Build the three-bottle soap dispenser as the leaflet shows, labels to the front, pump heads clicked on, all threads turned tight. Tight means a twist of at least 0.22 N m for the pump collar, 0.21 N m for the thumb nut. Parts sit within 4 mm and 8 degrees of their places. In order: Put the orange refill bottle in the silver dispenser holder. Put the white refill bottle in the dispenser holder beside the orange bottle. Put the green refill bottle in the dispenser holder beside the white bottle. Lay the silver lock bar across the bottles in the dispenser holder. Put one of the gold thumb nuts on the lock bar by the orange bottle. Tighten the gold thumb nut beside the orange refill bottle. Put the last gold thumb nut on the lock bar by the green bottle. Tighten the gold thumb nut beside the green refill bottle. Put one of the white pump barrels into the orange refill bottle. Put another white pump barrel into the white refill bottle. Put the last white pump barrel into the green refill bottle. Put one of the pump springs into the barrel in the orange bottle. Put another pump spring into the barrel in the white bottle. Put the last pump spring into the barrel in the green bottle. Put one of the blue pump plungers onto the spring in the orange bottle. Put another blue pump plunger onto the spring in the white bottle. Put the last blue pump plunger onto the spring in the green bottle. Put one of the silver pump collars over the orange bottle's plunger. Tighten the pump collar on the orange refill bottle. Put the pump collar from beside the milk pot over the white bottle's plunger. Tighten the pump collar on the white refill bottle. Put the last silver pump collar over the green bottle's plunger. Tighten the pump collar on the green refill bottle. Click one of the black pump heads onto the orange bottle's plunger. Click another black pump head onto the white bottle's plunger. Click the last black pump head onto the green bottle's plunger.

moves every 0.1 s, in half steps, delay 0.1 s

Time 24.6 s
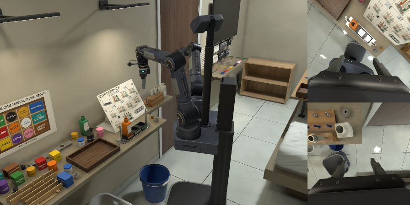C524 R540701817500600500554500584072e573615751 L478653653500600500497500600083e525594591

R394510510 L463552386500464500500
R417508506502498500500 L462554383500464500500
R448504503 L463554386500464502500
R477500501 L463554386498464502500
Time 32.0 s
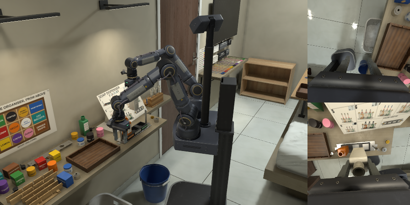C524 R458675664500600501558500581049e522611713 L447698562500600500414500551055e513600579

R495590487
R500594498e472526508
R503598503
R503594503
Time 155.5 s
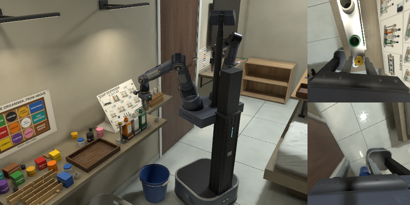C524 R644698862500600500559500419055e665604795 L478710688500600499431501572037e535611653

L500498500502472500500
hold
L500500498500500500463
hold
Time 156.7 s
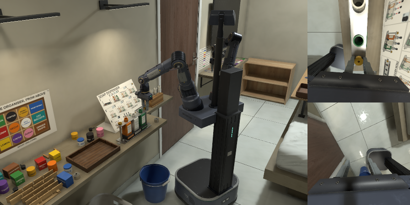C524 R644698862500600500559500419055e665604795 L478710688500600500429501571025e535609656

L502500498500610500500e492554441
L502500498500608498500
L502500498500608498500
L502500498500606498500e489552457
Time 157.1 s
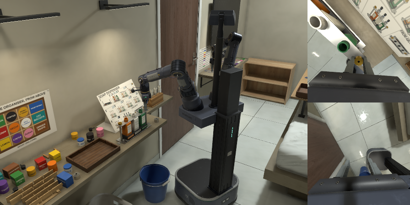C524 R644698862500600500559500419055e665604795 L478710689500600499498501600025e534619645

L502498498500610498500
L502498498500608498500e488554463
L502498498500610498500
L503498497500610498500
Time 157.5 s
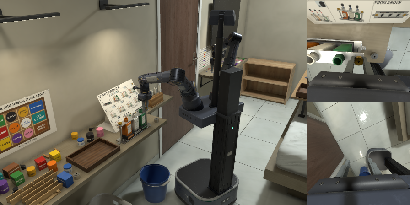C524 R644698862500600500559500419055e665604795 L478710689500600500568500573025e532630637

L501498496500610498500e489550475
L501498496500608498500
L501498496500608498500e486548481
L501498496500606500500
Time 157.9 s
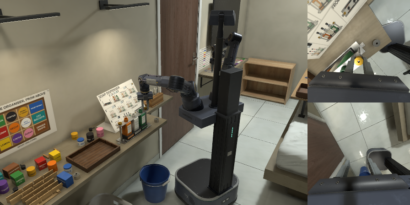C524 R644698862499600500559500419055e665604795 L478710689500600500600500505025e530640631

L501498496500608498500e487546485
L501498496500606498500
L501498496500602500500
L501498496500568500500e493526494
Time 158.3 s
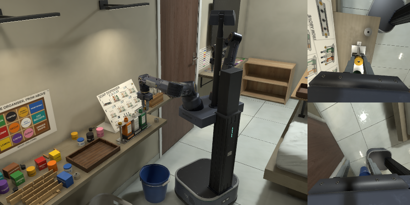C524 R644698862500600500559500419055e665604795 L478710689500600500576500435025e528649628

hold
hold
L500500498500500500500
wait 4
L500500498500504500500
L500500498500506500500
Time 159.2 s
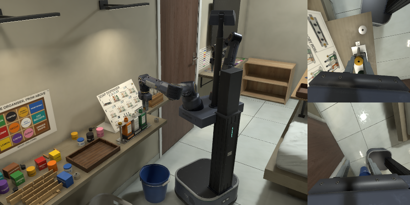C524 R644698862499600500559500419055e665604795 L478710689500600500562500421025e527652627

L500500498500506500500
hold
hold
L500500498500504500515
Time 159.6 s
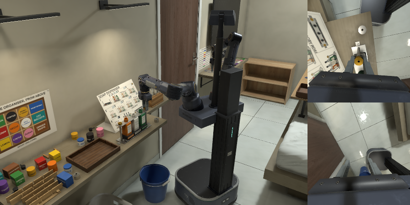C524 R644698862499600500559500419055e665604795 L478710689500600500560500420025e527652627

hold
hold
hold
hold
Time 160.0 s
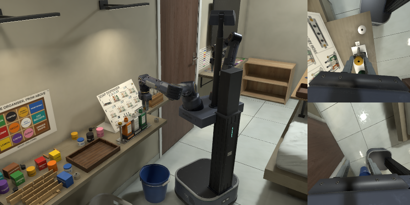C524 R644698862499600500559500419055e665604795 L478710688500600500559500420039e527652627

L502498500
L502488500
L502472500
L503450507500498500500
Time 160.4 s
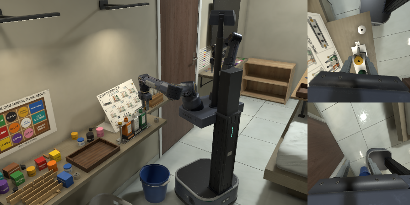C524 R644698862500600500559500419055e665604795 L478709689500600500559500419040e527652627

L504432519500494500500e495466515
L507438551500490500500e473460529
L513464591500484500500e449452548
L515490618500478500500e433446565
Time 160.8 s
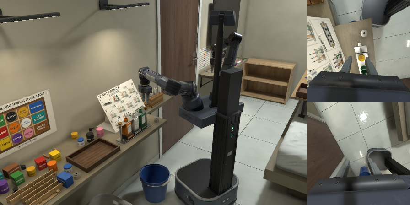C524 R644698861499600500559500419055e665604795 L479697696500600500563500422040e525645631

L517500629500474500500e427444580
L519502631500474500500e429446591
L519504631502474500500e431450602
L519504629502474500500e436458607
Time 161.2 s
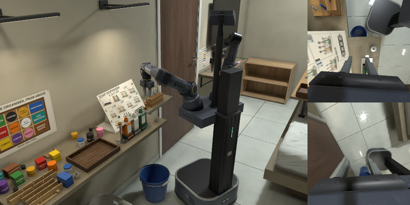C524 R644698862500600500559500419055e665604795 L482698722500600499575499434040e511634646

L519502631502474500500e437468613
L517502629502476500500e440486614
L516502632502476500500e439500620
L516504624502476500500
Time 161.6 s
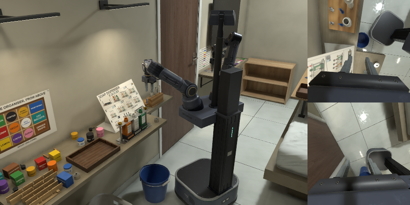C524 R644698862500600500559500419055e665604795 L486698748500600499586499449040e498627669

L516504622502476500500
L515504600502480500500
L511502570502486500500
L506500536502492500500
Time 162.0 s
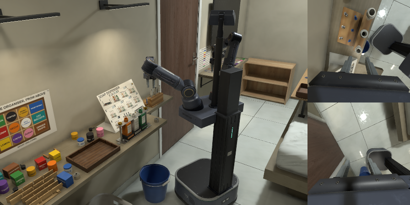C524 R644698862500600500559500419055e665604795 L489699771500600499593500463040e488630692

L501500513
L500500502
hold
hold
L502514498
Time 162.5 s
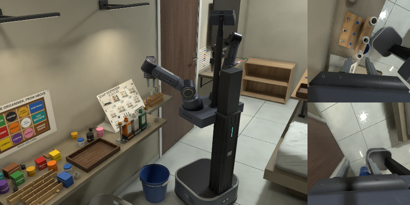C524 R644698862499600500559500419055e665604794 L489699775500600500594500465040e487631697

L503530497500502500500
L503540497
L503536497500502500460
L503522497
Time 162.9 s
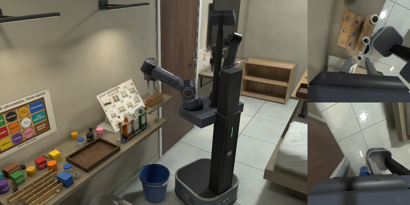C524 R644698862499600500559500419055e665604795 L489705774500600500593500464040e486634697

L503508497
hold
hold
hold
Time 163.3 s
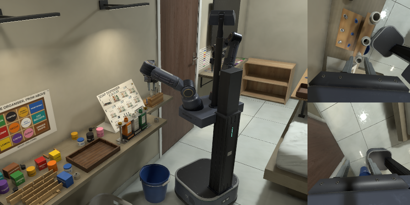C524 R644698862499600500559500419055e665604795 L489708774500600500593500464026e485635697

hold
hold
L500496498
L500480498
L500460498
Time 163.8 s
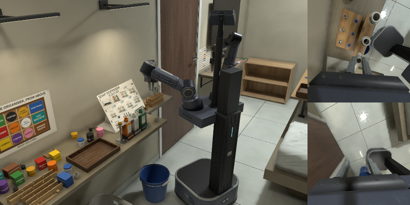C524 R644698862499600500559500419055e665604795 L489707774500600500593500464019e485635697

L502434498
L501416496
L500408492500498500500
L496410481500494500500
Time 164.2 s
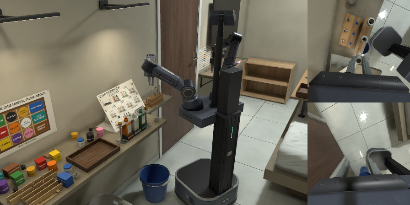C524 R644698862499600500559500419055e665604795 L489693774500600500593500464019e488630696

L485426448500486500500
L474446412498478500500
L465464386498472500500
L461472377500468500500
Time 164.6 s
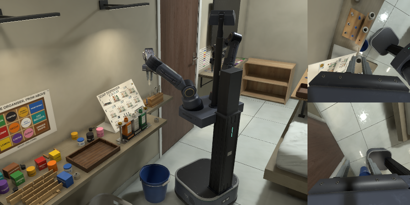C524 R644698862499600500559500419055e665604795 L486680762500600500597500474019e496622687

L460478373500466500500
L460480373498466500500
L461480371498466500500e557498424
L460478373498466500500e545514426
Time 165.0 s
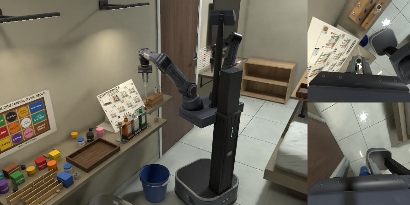C524 R644698862499600500559500419055e665604795 L477675737500600500600500498019e511615668

L458478372500466500500
L459478370500466500500
L458478372500466500500
L460478373498466500500e530518455
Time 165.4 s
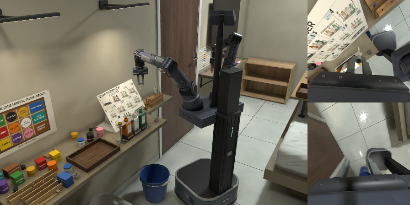C524 R644698862499600500559500419055e665604795 L469670711500600501598500521019e520618654

L460480375498468500500e524518464
L459480370498466500500e523514470
L459480370500466500500
L460478373500466500500e520490500
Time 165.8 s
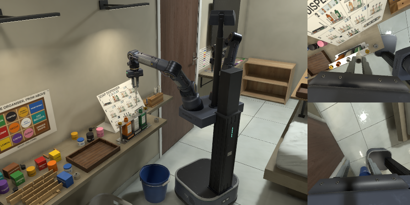C524 R644698862499600500559500419055e665604795 L461666686500600500590500543019e526621646

L460478373500466500500e512488509
L460476375498466502500e495498505
L460480375498466502500
L461490379498468500500
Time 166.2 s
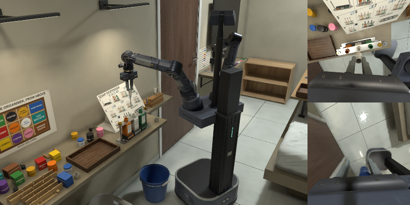C524 R644698862499600500559500419055e665604795 L453661660500600500577499563019e528621646

L471522410498476500500
L480556442498486502500
L492580472500494502500
L498588489
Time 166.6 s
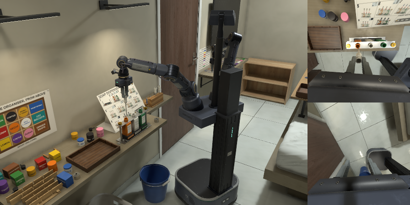C524 R644698861500600500559500419055e665604795 L447668644500600500567500574019e523626644

L500590500
L502592502500500500500
L502572500
L502550500
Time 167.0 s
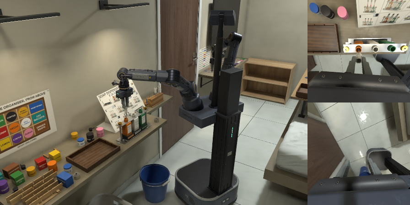C524 R644698861500600500559500419055e665604795 L447687643501600500567500575019e525632638

L502526500
L502510500
hold
hold
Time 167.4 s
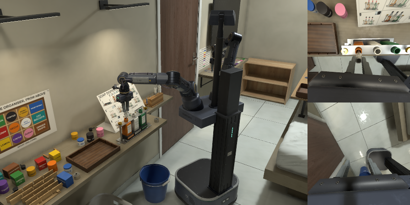C524 R644698861500600500559500419055e665604795 L447692643500600500567500575019e525634637

hold
hold
L502498500
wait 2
L502500502
L497502503
L495506505500500502500
L498508502
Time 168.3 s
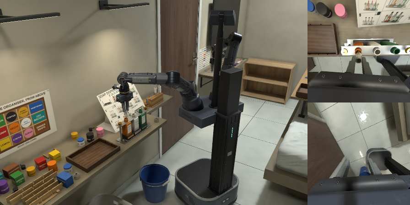C524 R644698861500600500559500419055e665604795 L447692644500600500567500575019e525634637

L500510500
L502510498
L502510500
L502510500
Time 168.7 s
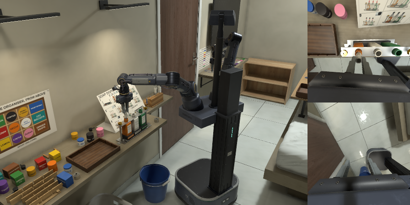C524 R644698861500600500559500419055e665604795 L446695644500600500567500575019e524635636

L502510500
L502510500
L502512498
L502512498
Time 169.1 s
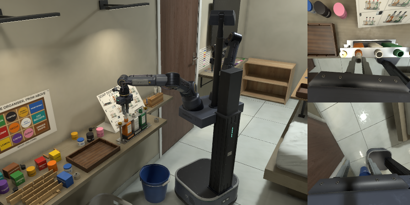C524 R644698861500600500559500419055e665604795 L446697644499600500567500575019e524636636

L502510500
L502510500
L500510500
L500512498
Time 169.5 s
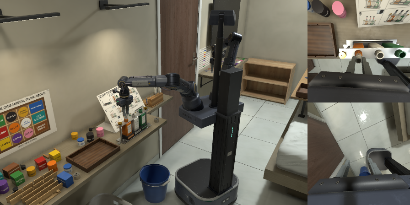C524 R644698861500600500559500419055e665604795 L446700644500600500567500575019e524637635

L502510500
L502510500
L502510500
L502512500
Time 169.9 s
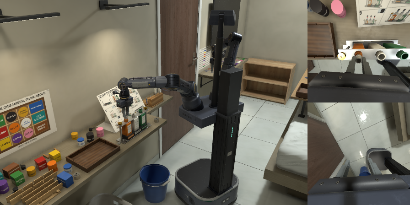C524 R644698861500600500559500419055e665604795 L446702644500600500567500575019e524638635

L502510500
L502510498
L500508498
hold
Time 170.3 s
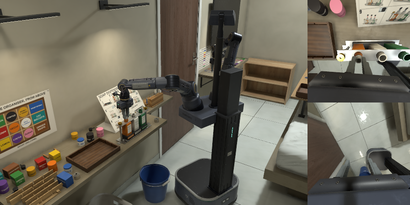C524 R644698861500600500559500419055e665604795 L446705644500600500567500575019e524639634

L502500500
hold
L502500500
L502500500500500500514
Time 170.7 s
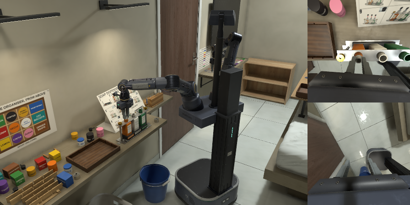C524 R644698861500600500559500419055e665604795 L446705644500600500567500575019e524639634

hold
hold
hold
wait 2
L500490498
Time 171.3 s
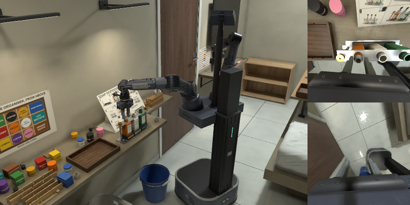C524 R644698861500600500559500419055e665604795 L446705644500600500567500575033e524639634

L500472498
L502466500
L502478500e500470518
Le498456528
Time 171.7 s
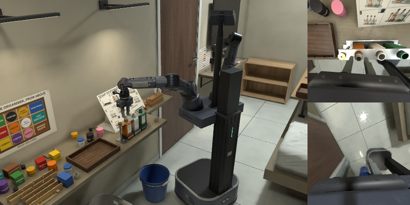C524 R644698861500600500559500419055e665604795 L446701644500600500567500575033e524637635

Le496452536
Le494456536
Le494458538
L508480508500502500506e502456537
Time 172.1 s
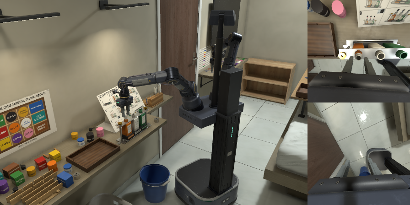C524 R644698861500600500559500419055e665604795 L446701644500600500567500575033e524629641

L520454521500508500500e517452534
L539446545500516500500
L563468575500528500500
L580494595500536500500
